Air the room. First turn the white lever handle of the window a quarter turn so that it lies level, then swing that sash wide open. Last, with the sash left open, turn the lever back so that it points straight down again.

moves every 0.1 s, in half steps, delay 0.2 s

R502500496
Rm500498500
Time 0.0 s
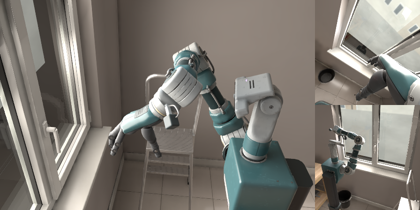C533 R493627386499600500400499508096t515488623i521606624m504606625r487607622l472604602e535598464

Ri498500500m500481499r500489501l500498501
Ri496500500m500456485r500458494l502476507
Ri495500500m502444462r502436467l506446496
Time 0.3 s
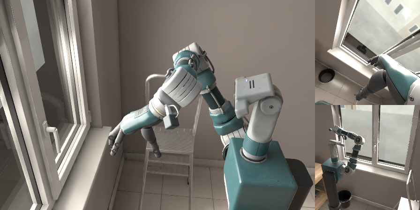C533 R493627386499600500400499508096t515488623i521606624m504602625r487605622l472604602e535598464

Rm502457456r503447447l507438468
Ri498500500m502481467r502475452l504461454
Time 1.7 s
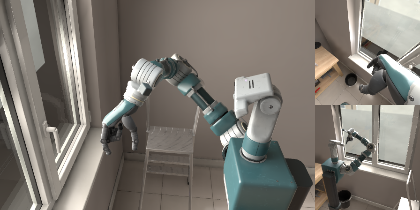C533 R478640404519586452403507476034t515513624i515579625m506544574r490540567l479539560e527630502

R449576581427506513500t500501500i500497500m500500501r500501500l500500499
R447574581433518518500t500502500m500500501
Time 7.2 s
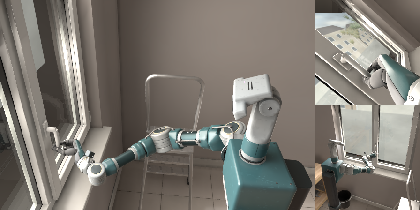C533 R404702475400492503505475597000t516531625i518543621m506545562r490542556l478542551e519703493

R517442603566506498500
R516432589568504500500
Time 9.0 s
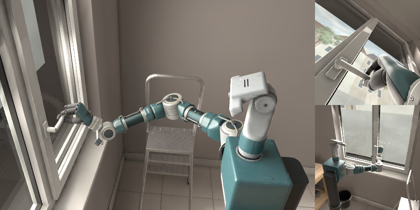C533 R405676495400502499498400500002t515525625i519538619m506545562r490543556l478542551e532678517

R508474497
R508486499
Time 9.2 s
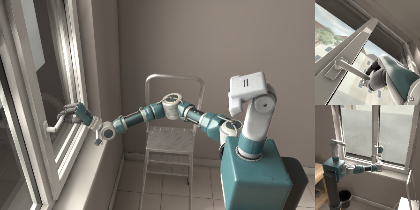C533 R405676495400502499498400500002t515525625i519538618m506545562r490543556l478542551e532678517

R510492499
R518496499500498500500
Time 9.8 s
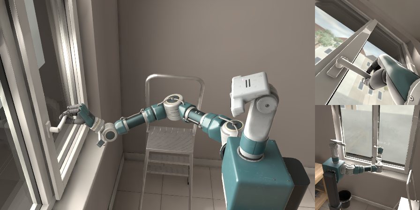C533 R410678495400499496501400500000t515532624i519542620m506545562r490543556l478542551e534679519

R591496514500488502500e562488540
R605496521500486504500e573486543
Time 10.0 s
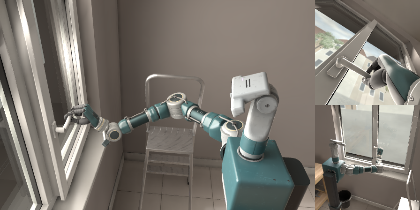C533 R416678496400498492502400500000t515532624i519542620m506545562r490543556l478542551e539678522

R614496527500486504500t504536485i504484490e579484541
R620494536500486504500e588486538
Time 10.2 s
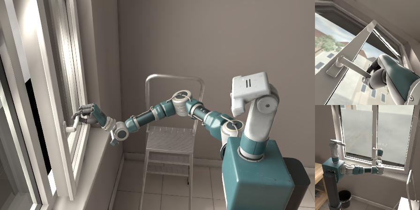C533 R426678497401496487504400501000t515533624i518542621m506545562r490543556l478542551e547677527

R619494544498486504500e596480534
R619494552498486504500e594478528
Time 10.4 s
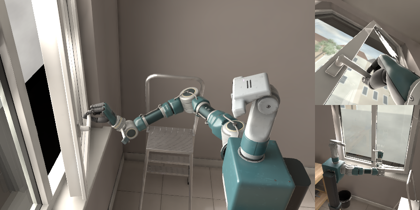C533 R435678499401495484505400501000t515533624i518542620m506545562r490543556l478542551e551676529

R614494560496488506500
R610494565496490506500
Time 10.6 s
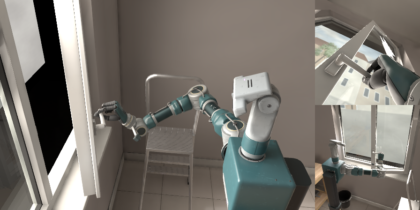C533 R447678503402493479507400502000t515533624i519542620m506545562r490543556l478542551e561674532

R606492571496490504500i503485490
R601492577496490502500
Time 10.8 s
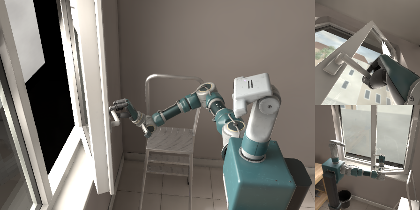C533 R461678510404489475510401504000t515533624i519541620m506545562r490543556l478542551e576672535

R597492584494492502500
R592492588494492502500t504536484
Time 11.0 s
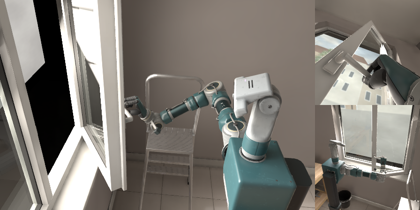C533 R472678518405488471511401506000t515533624i519541620m506545562r490543556l478542551e584670536

R588492594494492502500
R582492598492494501500i503486491
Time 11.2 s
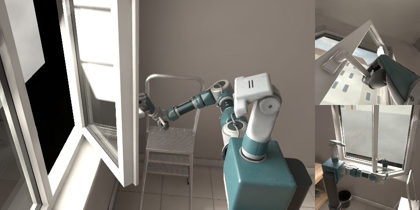C533 R481678526406486469512401509000t515533624i519541620m506545562r490543556l478542551e591668535

R576492601492494499500
R569492603492494499500
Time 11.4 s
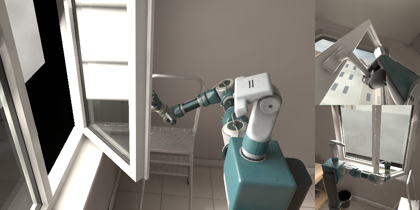C533 R490678536407484467512401512000t515533624i519541620m506545562r490543556l478542551e595666535

R563500604492496497500
R556504600492496497500
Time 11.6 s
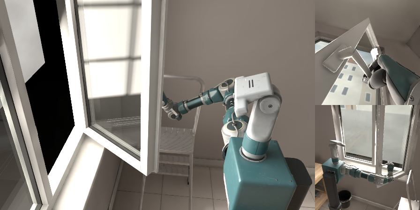C533 R495677543408483465512402514000t515534624i519541620m506545562r490543556l478542551e597666535

R541502579494498496500
R521502541
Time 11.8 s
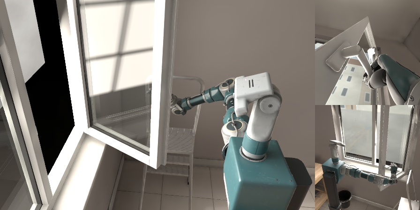C533 R502677557409482464512402518000t514535624i519542620m506546562r490543556l478542551e597665535

hold
hold
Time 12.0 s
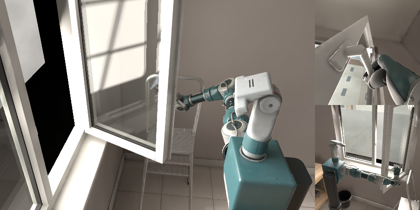C533 R505677564409482464512403519000t514535624i519542620m506546561r490543556l478542551e596666535

Rt504530487i503488493
R502502494t504528488i503490494
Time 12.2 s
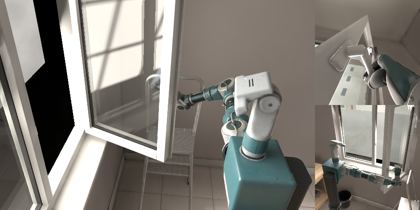C533 R505677563409482463512403519000t514535624i519542620m506546561r490543556l478542551e596666535

Rt503523491i502494496
Rt503523490
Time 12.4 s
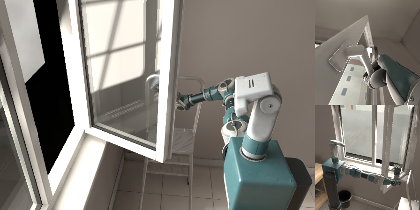C533 R505677562409482463511403519000t514535624i518542620m506546562r490543556l478542551e596666535

R504498498500500500500i502494495
Rt503522491
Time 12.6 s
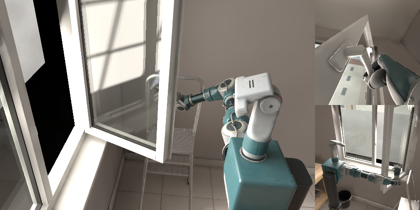C533 R505677562409482464511403519000t514535624i518543620m506546562r490543556l478542551e596666535

Rt502521491i502495496
Rt502520491i503495497
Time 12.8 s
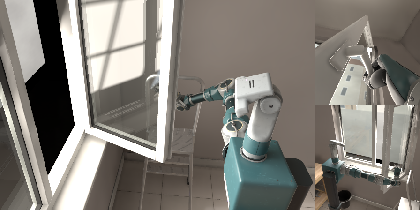C533 R505677562409482463511403519000t514536624i518544620m506546562r490543556l478542551e596666535

Rt502519491
R504496498t501517492i499497498
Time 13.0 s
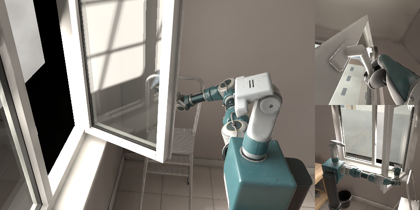C533 R505677562409482463511403519000t515537623i522544619m506546562r490543556l478542551e596666535

R506496504t502518491
R507498514t501516493i498498499
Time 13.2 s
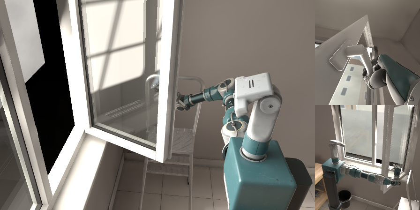C533 R505677562409482463511403519000t515538622i524544619m506546561r490543556l478542551e596666535

R509498523500500498500t500514494i498499499
R512498531498500498500t501514493i499497498
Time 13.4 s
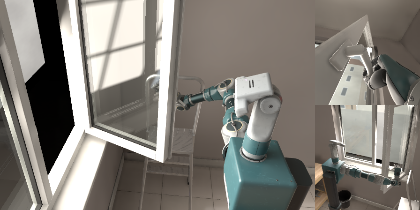C533 R505677563409482463511403519000t515538622i523545620m506546561r490543556l478542551e595666535

R515498543498500498500t501517491i500494496
R517498549496498498500t500516492i500495497
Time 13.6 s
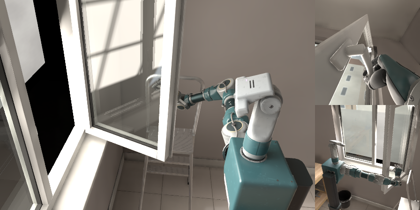C533 R506677567409482463511403520000t515538622i522546620m506546561r490543556l478542551e594667535

R515496545t499510496i497502501
R510496533t500513494i498500500
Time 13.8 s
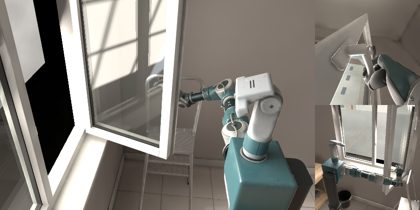C533 R508678572409483463510403522000t516539621i524545619m506546561r490543556l478542551e592668535

R507496514500500498500t501519490i499495496
R504496502t500518491i498490494
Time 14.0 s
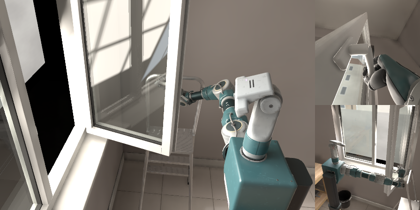C533 R509678577409483463509403522000t515539621i522547620m506546561r490543556l478542551e589669536

Ri499494496
Rt501520489i498491495
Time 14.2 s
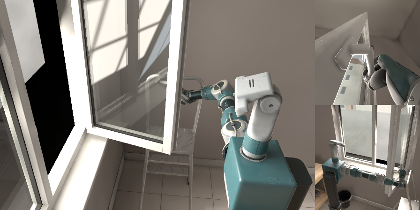C533 R509678578409483462508403522000t516540620i524545618m506546561r490543556l478542551e589669536

Ri502489493
Ri499491495
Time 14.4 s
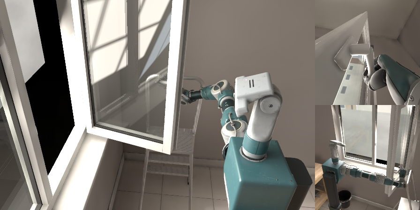C533 R509678577409483462508403522000t515539620i523545618m506546561r490543556l478542551e589669536

Rt503520490i504489494
R501504492500502500500t502514495i504497500m501500499r500501498l500501498
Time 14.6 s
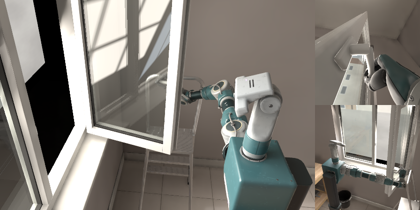C533 R509678577409483462508403523000t513538620i518545618m506546561r490543556l478542551e589669536

R499516488t501509497i503502502m501500500l500500499
R499532484498500496500t502508498m500499500r500501499
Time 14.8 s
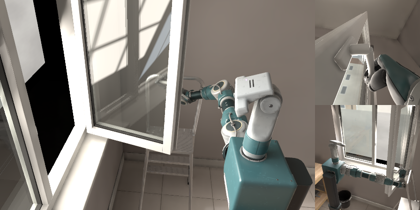C533 R509678577409483462509403523000t512538620i518545618m506546561r490543556l478542551e589669536

R501544486497496490500t501498501i499509504m500499500r500501499l500500499
R509552487491492477500t500492504i497512505m500499501r500500501l501500501
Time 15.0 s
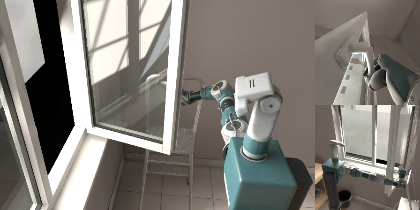C533 R509681576409484462508403523000t512542619i522548620m507546561r490544554l478542550e588670536

R515566487484488463500t501495503i497499501m500499504r500499503l501499503
R525576488477482452500t502508498i498477493m500498504r500498504
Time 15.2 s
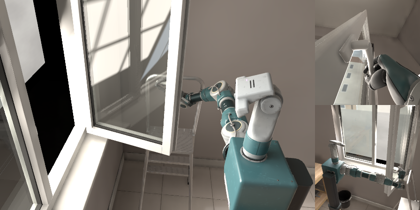C533 R509684575409488460502403525002t513540620i523567626m507546562r490544554l478542549e588670536

R535580486472480444500t504523491i500455485
R545574485468480442500t504526488i501448481m499500500r500500501
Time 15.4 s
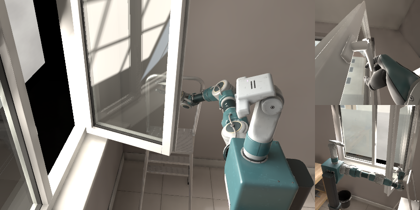C533 R511690574410500456485406531008t513539622i523579627m507545564r490543557l478541552e591668535

R557564482466480444500t503518491m500501499r500501499l500500499
R566554478461482445500t502507497i508464485m500501499r500501498
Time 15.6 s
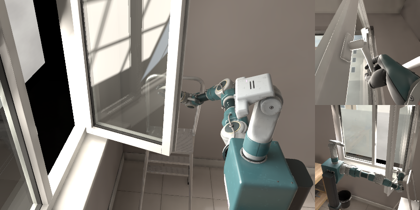C533 R513695573413510451469412537000t515551617i517568626m507544565r490542558l478541552e593667535

R572544477459484445500t500500501i506471490m500501498r500501498l500501498e547464487
R578534473457488445500t499495504i504477494r500501498
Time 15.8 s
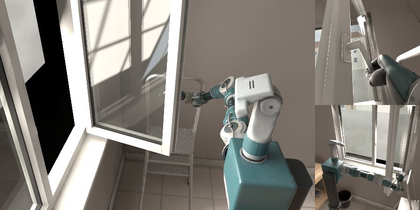C533 R519701570422521441447429545000t516555616i515563625m507545563r490543557l478541552e600661534

R584524471457490445500t499493504i504480495
R584512471459494449500t499491504i503483496m500499500
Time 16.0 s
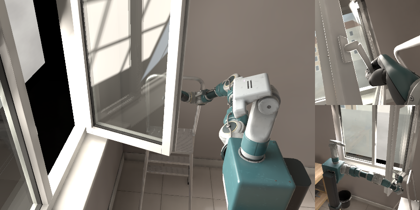C533 R525704568430527434432447551000t516554617i515563626m507546562r490543556l478542551e605657532

R580502473463496457500t499481506i500495499m500498514r500497510l501497509
R568494478472500468500i499491498m499498515
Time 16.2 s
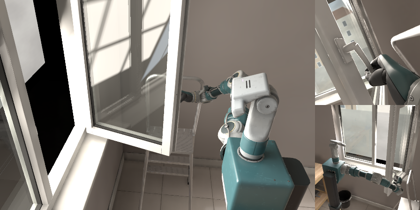C533 R529706566436529429424464554000t516550619i517567627m507546561r490544555l478542550e607654531

R553492483483502479500t500489503i500483497m499500514
R541496489491502489500i501470496m499501508r500499503l500500502
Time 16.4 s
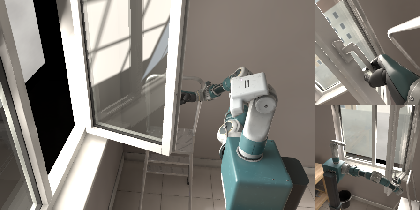C533 R535706564442529423418484556011t515537624i515583627m507543572r490541563l479539557e610647529

Ri503462495m500501500l500500501
Ri504458493m500500498r500500501
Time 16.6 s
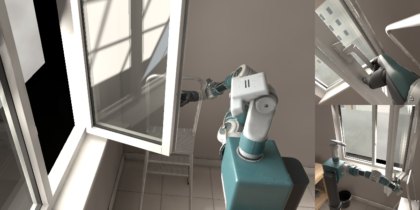C533 R537705563444529423418489556016t515534624i514586627m506544577r490541565l479539559e610645528

Ri505454491
Ri507451488m500500498
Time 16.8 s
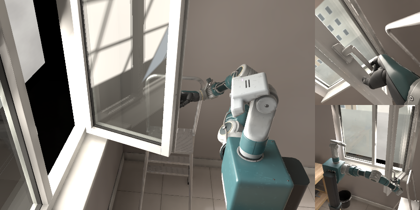C533 R538705563444528422418490556016t515533624i513585627m506544577r490540566l478539560e610645528

Ri508452487
Ri508454486m500500499
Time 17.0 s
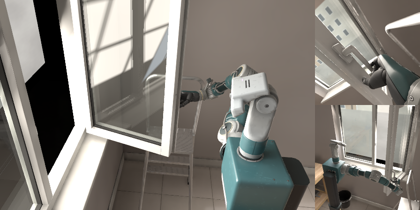C533 R538705563444528422418490556014t515533624i513580627m506543576r490540566l478539560e610645528

Ri508457486
hold
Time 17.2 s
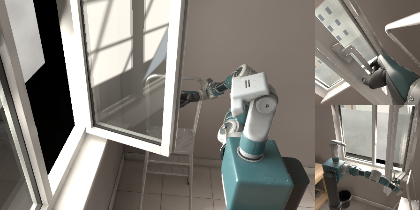C533 R538705563444528422418490556011t515533624i514574627m506544574r490540566l478539560e610645528

Ri508459485
hold
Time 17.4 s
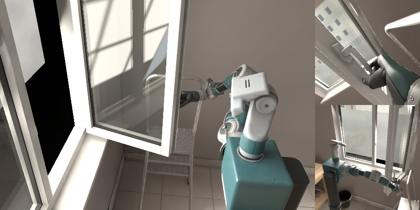C533 R538705563444528422418490556009t515534624i514572627m506543574r490540566l478539560e610645528

hold
hold
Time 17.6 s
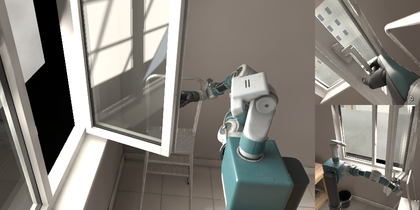C533 R538705563443528422418490556008t515534624i514570626m506543574r490540566l478539560e610645528

R508498503t500494500i506468487
R493498510t500488500i505474489
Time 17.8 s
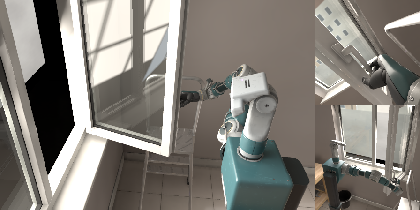C533 R538705563443528422418490556008t515534624i514569626m506543574r490540566l478539560e610645528

R489504515502504498500t500483500i503484492
R489512519500506498500t500481500i501498497
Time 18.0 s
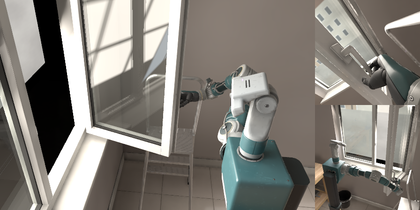C533 R536706564444528422418491556008t515529624i516561624m506543574r490540566l478539560e609646529

R491530519500510496500t500481500i499511502
R497546518500512494500t500481500i497524505
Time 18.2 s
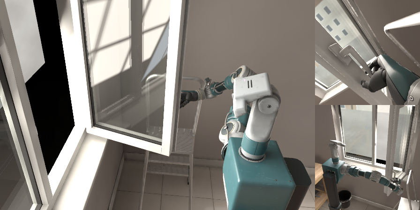C533 R536706566443528423418491557015t515521625i517557621m506543574r490540566l478539560e609647529

R509552515500514494500t500483500i497535505
R529548512501516492500t500483499i499535501
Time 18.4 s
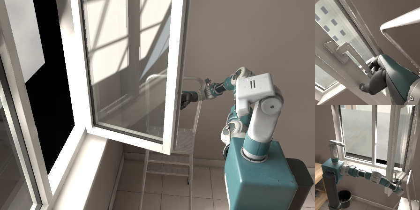C533 R536711569440529426421493561035t515506625i516568624m506544574r490540566l478539560e607650531

R568534502503518490500t500487498i501525498
R603518489503518490500i501513497
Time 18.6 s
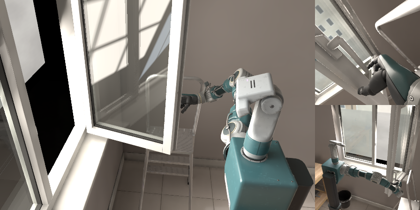C533 R538716570437531429424495565058t515495625i514592627m506544574r490540566l478539560e606651531

R626504476503518492500e545468479
R626496472501516492500
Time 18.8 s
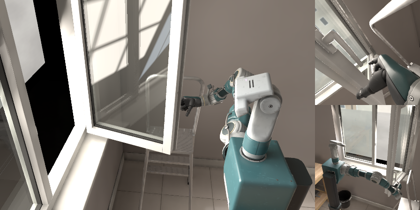C533 R544719570435533432427496568069t515490624i515603625m506544574r490540566l478539560e607650531

R600492474500512494500
R565494480500508494500
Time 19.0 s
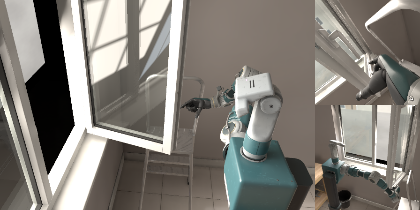C533 R560719567431536437432498574070t515488623i515602625m506544574r490540566l478539560e614643527

R529498488
hold
